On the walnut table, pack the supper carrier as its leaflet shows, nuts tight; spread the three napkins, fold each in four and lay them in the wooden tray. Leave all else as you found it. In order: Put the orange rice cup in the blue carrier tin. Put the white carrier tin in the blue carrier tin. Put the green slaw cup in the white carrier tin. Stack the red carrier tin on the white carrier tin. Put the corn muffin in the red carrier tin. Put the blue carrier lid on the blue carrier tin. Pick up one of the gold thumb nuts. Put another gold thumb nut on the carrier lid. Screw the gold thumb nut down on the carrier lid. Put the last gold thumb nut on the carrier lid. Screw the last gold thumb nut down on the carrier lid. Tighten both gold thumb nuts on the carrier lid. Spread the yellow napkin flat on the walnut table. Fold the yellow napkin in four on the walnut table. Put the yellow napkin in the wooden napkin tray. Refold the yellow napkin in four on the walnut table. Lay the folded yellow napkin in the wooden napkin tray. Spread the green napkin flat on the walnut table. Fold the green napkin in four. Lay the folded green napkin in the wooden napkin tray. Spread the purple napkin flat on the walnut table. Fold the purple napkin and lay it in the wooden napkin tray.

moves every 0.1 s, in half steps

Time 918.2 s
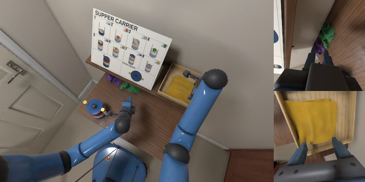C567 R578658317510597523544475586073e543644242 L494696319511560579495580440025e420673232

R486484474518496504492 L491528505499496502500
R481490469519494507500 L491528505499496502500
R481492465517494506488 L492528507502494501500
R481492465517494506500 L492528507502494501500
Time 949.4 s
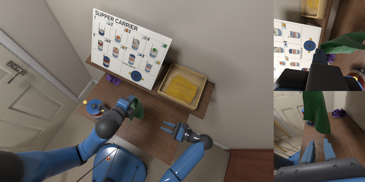C567 R544703281421546541546500589027e534681200 L499655307538558572474582449002e434684240

hold
hold
hold
hold
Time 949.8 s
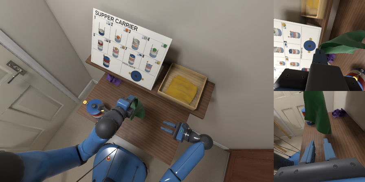C567 R544703281421546541546500589027e534681200 L499655307538558572474582449002e434684240

hold
hold
hold
hold
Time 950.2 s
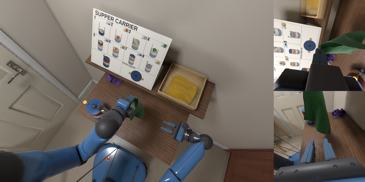C567 R544703281421546541546500589027e534681200 L499655307538558572474582449002e434684240

hold
hold
hold
hold
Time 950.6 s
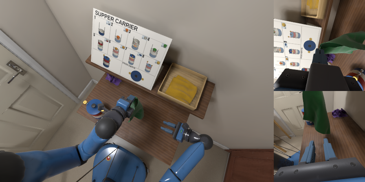C567 R544703281421546541546500589027e534681200 L499655307538558572474582449002e434684240

hold
hold
hold
hold
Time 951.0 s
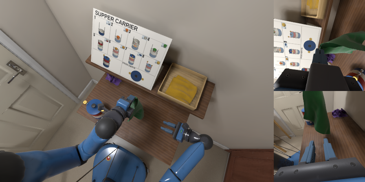C567 R544703281421546541546500589027e534681200 L499655307538558572474582449002e434684240

hold
hold
hold
hold
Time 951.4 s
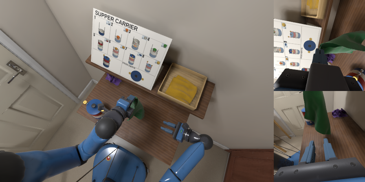C567 R544703281421546541546500589027e534681200 L499655307538558572474582449002e434684240

hold
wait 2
R498498499500502500500 L501500498501500498500
R496498500500504500500 L503500499499498497500
R494498499502508501500 L502498501496494494500
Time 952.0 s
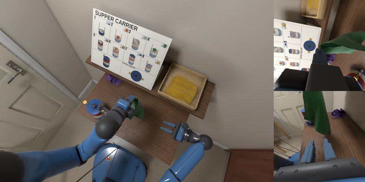C567 R544703281422546542548500588027e533681200 L499655307538558573475582448002e434684239

R489498499502512501500 L504498502493490490500
R487498500502516501500 L506498501490488489500
R483498499503520504503 L508498502489486486500
R483498499503522504500 L507498503487484485500
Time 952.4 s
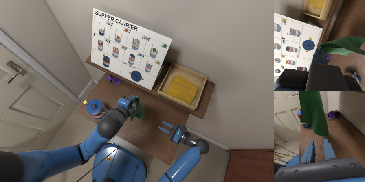C567 R541703281427544552558500582027e527683194 L500655307536559572487580441002e436683241

R485496500502522501500 L507498503487484485500
R484496501502522501500 L508498502487484485500
R482498500504522502500 L508496502488482483500
R483498499504522502500 L508498502488482483500
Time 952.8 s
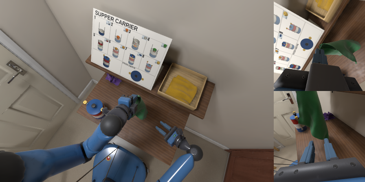C567 R537702281436542565571499571030e519685186 L502654308534562571505574433002e440682243

R485496500504522502500 L510498502487484485500
R485496500504524502500 L510498502485484484500
R483496499503524504500 L507498503486482482500
R483498499503522504500 L507498503488482483500
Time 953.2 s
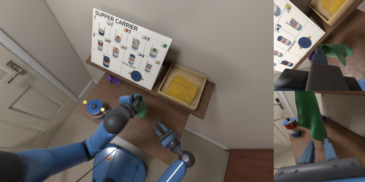C567 R534702281447540574581499559030e511685177 L504654308533565569520566428002e444680245

R483498499504522502503 L508498502487484485500
R483498499504522502500 L508496502487484485500
R486496498504522502500 L508496502488484483500
R486496498502524501500 L508498502488484483500
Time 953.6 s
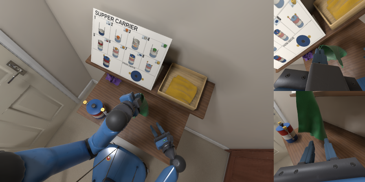C567 R530701281461537584591499542030e504684168 L506653309533567566539554426002e447679247

R484498497502524501500 L510498502487484485500
R484498497504522502500 L510498502487484485500
R486496498504520502500 L508498502487484485500
R488498497502518501500 L505498503491486487500
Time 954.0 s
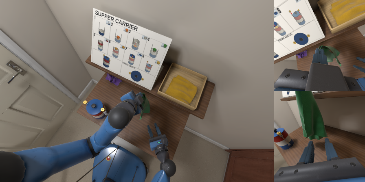C567 R527701280476536590597499526033e501681158 L508653309533570564554542427002e450678249

R492498498502514501500 L505498503492490489500
R495498497502510501500 L504498502494494493500
R496498498 L502498501497496496500
hold
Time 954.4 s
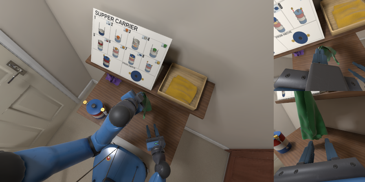C567 R526700280483535592598500519033e501680153 L509653310533571563560535428002e451677250

L501500498
hold
hold
hold
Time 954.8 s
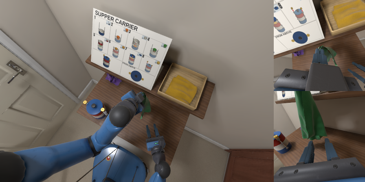C567 R526700280483535592598500519033e501680154 L509653310533571563560535429002e451677250

hold
hold
hold
hold
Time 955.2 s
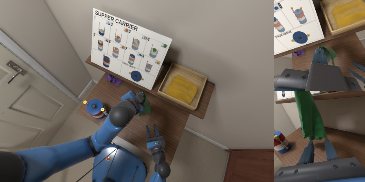C567 R526700280483535592598500519033e501680154 L509653310533571563560535429002e451677250

hold
hold
hold
hold
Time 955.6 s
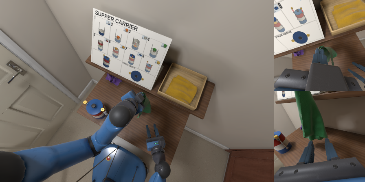C567 R526700280483535592598500519033e501680154 L509653310533571563560535429002e451677250

hold
hold
hold
hold
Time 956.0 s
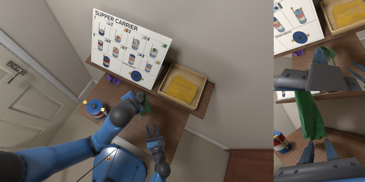C567 R526700280483535592598500519033e501680154 L509653310533571563560535429002e451677250

hold
hold
hold
hold
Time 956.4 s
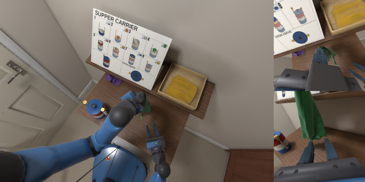C567 R526700280483535592598500519033e501680154 L509653310533571563560535429002e451677250

hold
hold
R497500501500502500500
R492500503
R488502503500502500500
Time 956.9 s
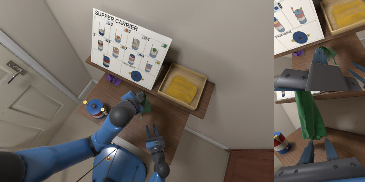C567 R525700280483535592598500518033e501680153 L509653310533571563560535429002e451677250

R485502504500504500500
R481504507499504502500
R480502506500504500500
R480502506500504500500
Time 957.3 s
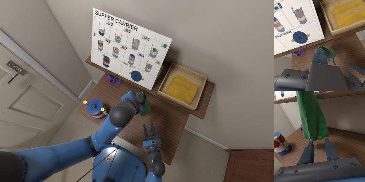C567 R522701281486535593599500515033e504679151 L509653310533571563560535429002e451677250

R480502506500504500500
R481504507500504500500
R481502507500504500497
R481502507500504500500
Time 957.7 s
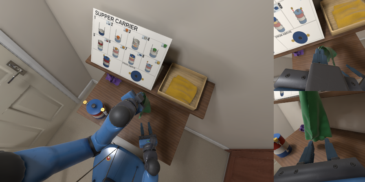C567 R517702283489535593599500512033e508679149 L509653310533571563560535429002e451677250

R481502507500504500500
R486504511
R490504513
R494506517
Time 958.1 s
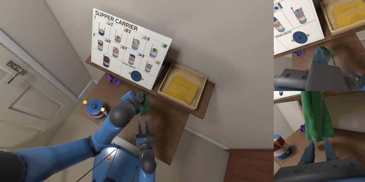C567 R514702285491535593600500510030e511680151 L509653310533571563560535429002e451677250

R498506519
R498506519
R498506519
R498506519
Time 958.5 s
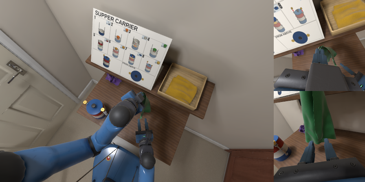C567 R513704289491535593600500510030e512681155 L509653310533571563560535429002e451677250

R498508519
R498506519
R499506517
R499504513
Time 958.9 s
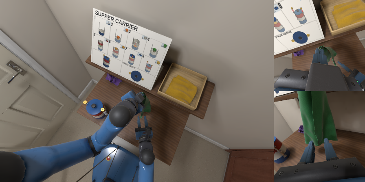C567 R513706293491535593600500510030e513682159 L509653310533571563560535429002e451677250

R499502506
R499502502
R500500500
hold
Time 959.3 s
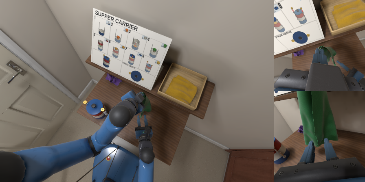C567 R513706294491535593600500510030e513683160 L509653310533571563560535429002e451677250

hold
hold
hold
hold
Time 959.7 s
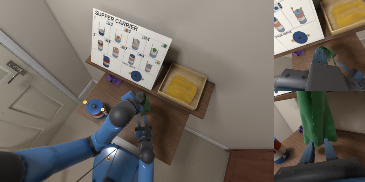C567 R513706294491535593600500510030e513683160 L509653310533571563560535429002e451677250

hold
hold
hold
hold
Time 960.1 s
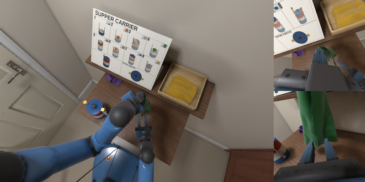C567 R513706294491535593600500510030e513683160 L509653310533571563560535429002e451677250

R499500502502502501494
R500502504
R500502504500500500493
hold
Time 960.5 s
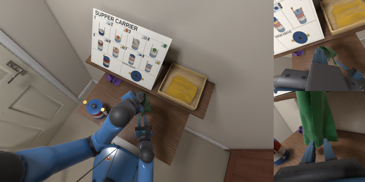C567 R513706295491534593600500509023e513683160 L509653310533571563560535429002e451677250

R500498500500500500493
hold
R500500500500500500497
R500500500
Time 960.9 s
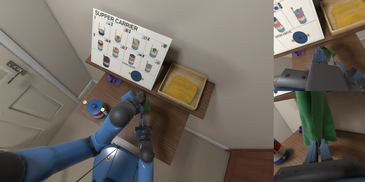C567 R513706295491534593600500509013e513683160 L509653310533571563560535429002e451677250

hold
R500498500500500500495
hold
R500500500500500500497
